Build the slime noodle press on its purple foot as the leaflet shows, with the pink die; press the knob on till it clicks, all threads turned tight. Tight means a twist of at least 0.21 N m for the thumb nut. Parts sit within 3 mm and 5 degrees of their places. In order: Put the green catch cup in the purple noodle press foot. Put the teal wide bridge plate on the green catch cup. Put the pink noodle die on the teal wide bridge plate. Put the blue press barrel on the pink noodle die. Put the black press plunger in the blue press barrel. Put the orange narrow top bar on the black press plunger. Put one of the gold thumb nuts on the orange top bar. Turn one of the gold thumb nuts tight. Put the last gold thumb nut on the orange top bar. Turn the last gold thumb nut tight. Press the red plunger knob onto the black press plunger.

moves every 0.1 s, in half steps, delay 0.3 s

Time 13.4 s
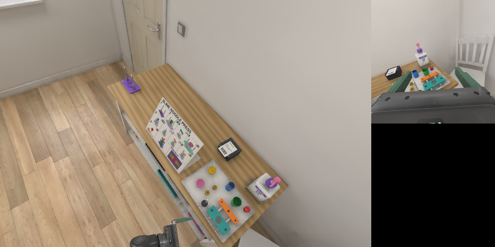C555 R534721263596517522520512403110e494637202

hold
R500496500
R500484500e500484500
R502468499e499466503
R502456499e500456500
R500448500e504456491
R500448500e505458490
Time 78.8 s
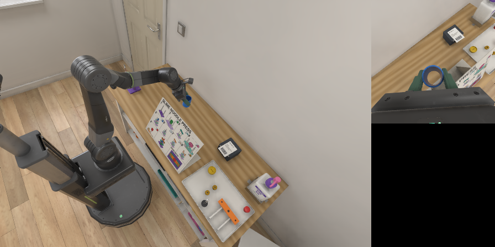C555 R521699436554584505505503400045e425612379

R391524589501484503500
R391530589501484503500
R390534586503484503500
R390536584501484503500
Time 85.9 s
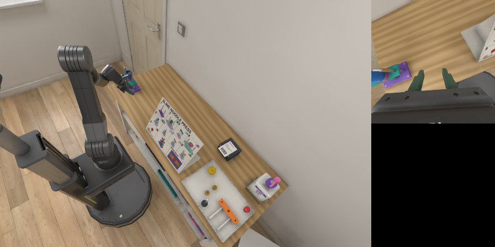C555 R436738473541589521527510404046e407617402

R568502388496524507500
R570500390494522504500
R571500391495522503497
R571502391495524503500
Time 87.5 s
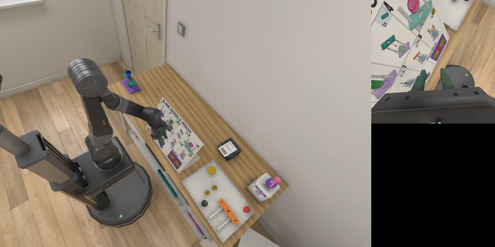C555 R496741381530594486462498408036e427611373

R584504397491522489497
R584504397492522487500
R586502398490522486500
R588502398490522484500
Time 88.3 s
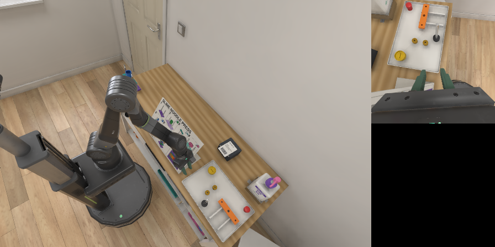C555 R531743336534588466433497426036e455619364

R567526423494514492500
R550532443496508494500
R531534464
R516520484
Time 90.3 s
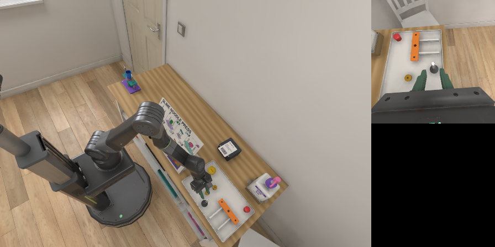C555 R555755307535582455421500438033e481635349

R512532483
R510524489
R507516492
R502508494
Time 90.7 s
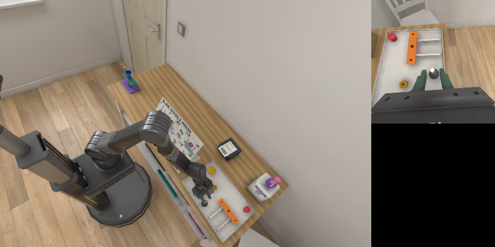C555 R559764303536582455421500438033e487642344

hold
hold
R497498501498500499467
hold
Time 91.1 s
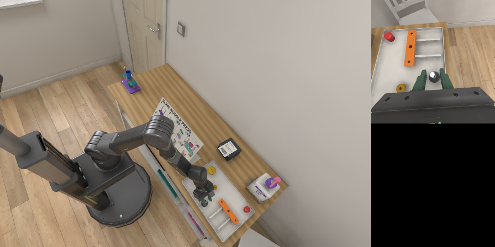C555 R560766301536582455421500438033e488644343

R497498501500500500500
hold
hold
hold
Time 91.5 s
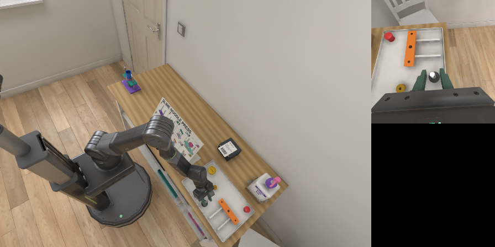C555 R560766301536582455421500438033e489644343

R498494499
R498476499
R497456501
R497448501
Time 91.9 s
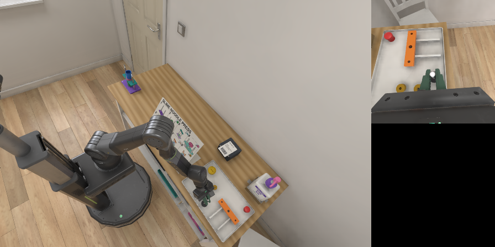C555 R560766301536582455421500438011e489644343

R497450501
R497470501
hold
hold
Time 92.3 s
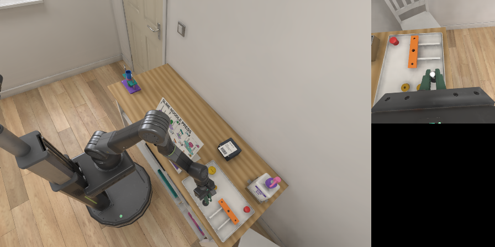C555 R560757301536582455422500438011e485640345

hold
hold
R484492518502496501500
R467486536501494503500
R449478559503490505500
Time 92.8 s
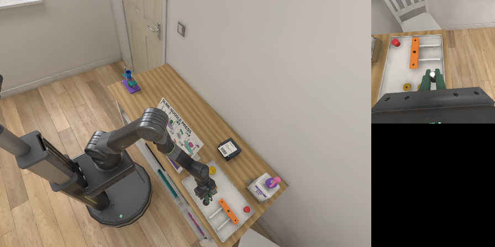C555 R560755301536582455421500438011e483638347

R437476576504486508500
R427472588505482510500
R422472592506482513500
R418472595506482513500
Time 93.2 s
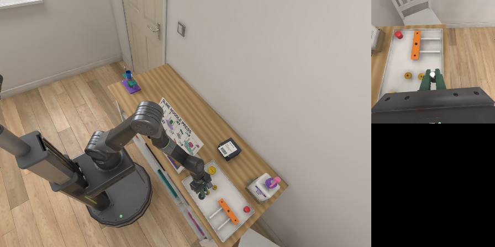C555 R552752311536584459425499433011e478633350

R418472595506482515500
R420472596505482512500
R422474597505482510500
R422474599503482509500
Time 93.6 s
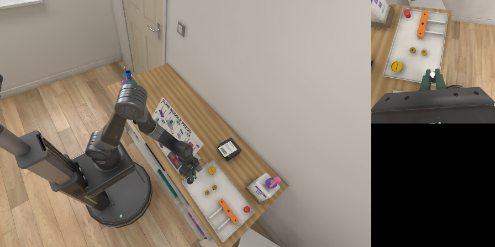C555 R533745334533588468437495423011e459621362

R422476599500480506500
R424476597500480500500
R426476598501480498500
R428476598501480496500
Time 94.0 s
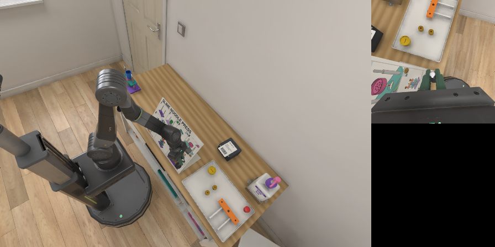C555 R519740352532591473447493416011e447615368

R430478599500480494500
R429480601502478492500
R430480604503478490500
R431480602505478491500
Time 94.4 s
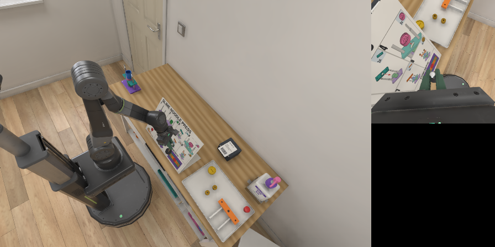C555 R503735373539589477460494409011e429611370

R432482604506478494500
R432484606509478497500
R431484608511476499500
R429484607510476501500
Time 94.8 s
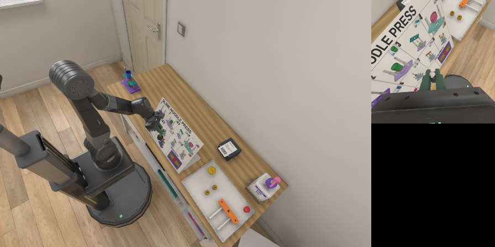C555 R486730398549586487477498403011e415609367

R429486607510478501500
R431488608508478501500
R433488609508478502500
R432488610508478502500
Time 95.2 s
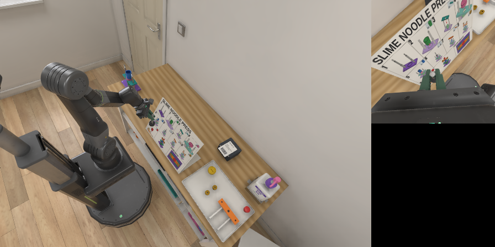C555 R471726421551586501494505400011e412609366

R432488610506478502500
R432490610504478501500
R432490610504478499500
R433492609504478499500
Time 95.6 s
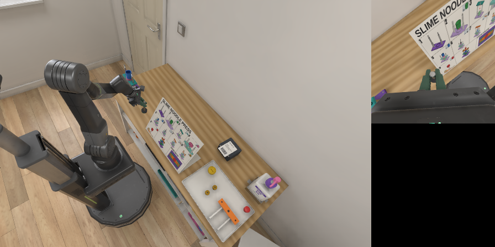C555 R457724445550586513510509401011e412610374

R433492609503480499500
R435494609498480499500
R435494609496480499500
R436496607497482497500
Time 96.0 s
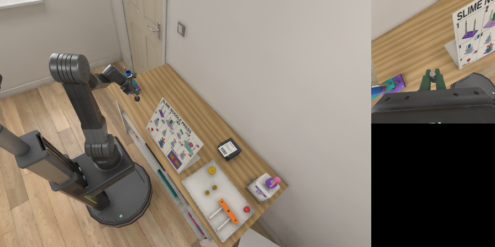C555 R444722465548585521524511403011e410611383

R436496605497482497500
R438496606495482496500
R441498605495482496500
R441498605497482495500
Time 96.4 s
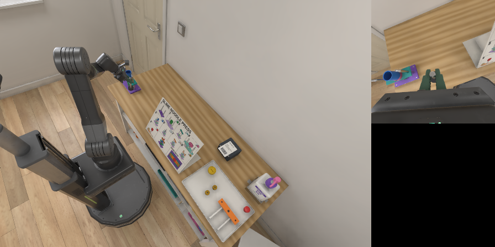C555 R428722492546585526539507408011e403618403

R442498605500482494500
R449502605500482494500
R463506601500484494500
R489510587501488496500
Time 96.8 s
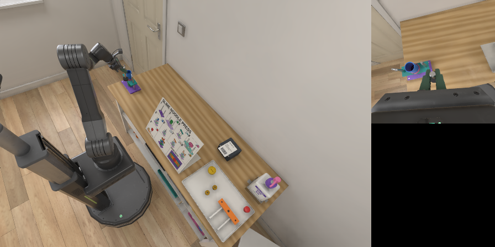C555 R415721516546584529551502414011e396627419

R512514567503492497500
R528516549503494499500
R533516534
R522508518
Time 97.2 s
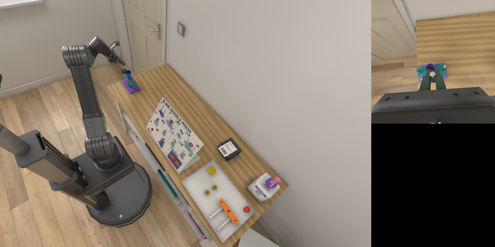C555 R410723534546583532558499418011e392636430

hold
hold
hold
hold
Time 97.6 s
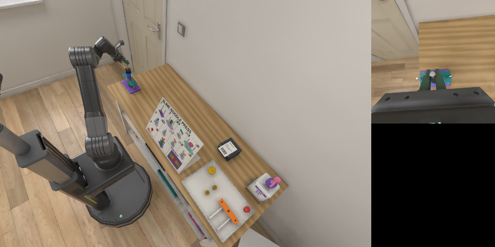C555 R415727541546582534559500420011e394641437

hold
R501498496
R502498494
hold
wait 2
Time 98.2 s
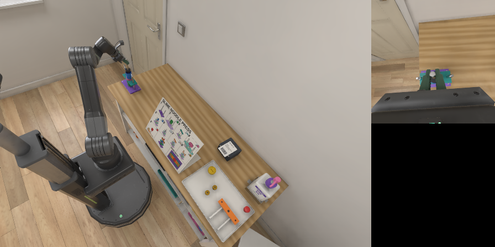C555 R416726540546582534559500420011e394641436

R501506498
R501512498
R501514498
R501514496
R501520496
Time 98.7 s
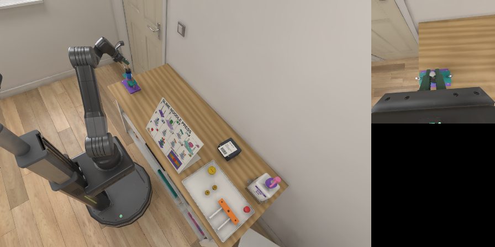C555 R416728540546582534559500420011e394642437

R501528498
R499534497
R499538497
R501536498
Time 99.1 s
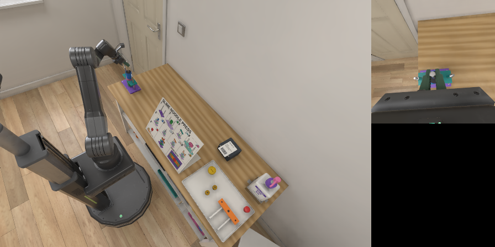C555 R416733540546582534559500420011e394643439

R501534498
R501526496
R499516497
hold
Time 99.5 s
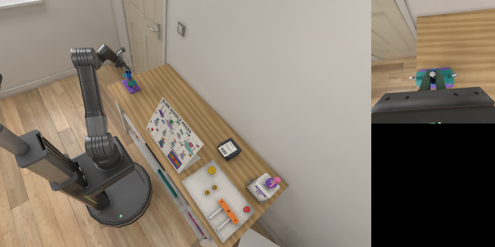C555 R416740540546582534559500420011e393646441

R501500498
hold
hold
R501500498500500500511
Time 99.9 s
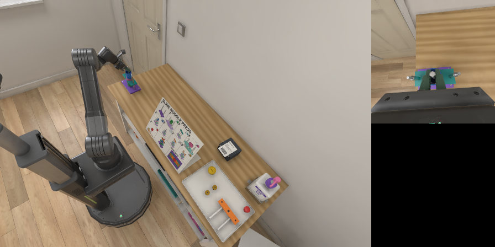C555 R416743540546582534559500420011e393647442

hold
hold
hold
hold
hold
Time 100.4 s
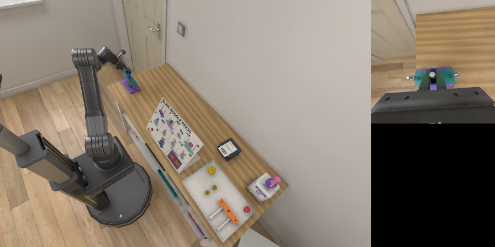C555 R416744540546582534559500420022e393648442

R489478488
R476456477
R461440464
R458440448500502500504
R484446419503508505500
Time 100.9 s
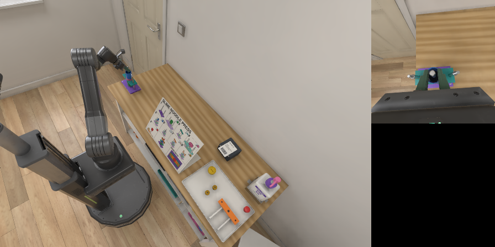C555 R414741539546582534560500420022e393646441

R520460393503514509508
R554476381503516511500
R570488382503518509512
R576494384502520507500
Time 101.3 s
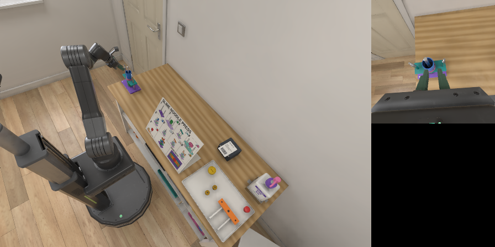C555 R410728522545583533555503417022e393631425

R578494383501520504504
R578494383499520502500
R579494381498522499504
R578494383496522499500
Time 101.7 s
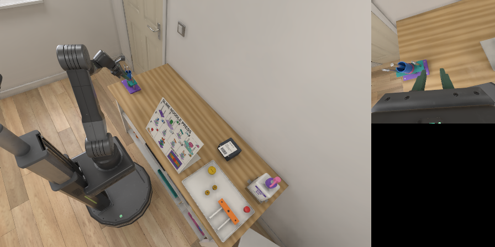C555 R423727499544585530545508411038e400622412

R578494383496522499503
R579494381496524499500
R579494381496524501503
R579496381496524501500
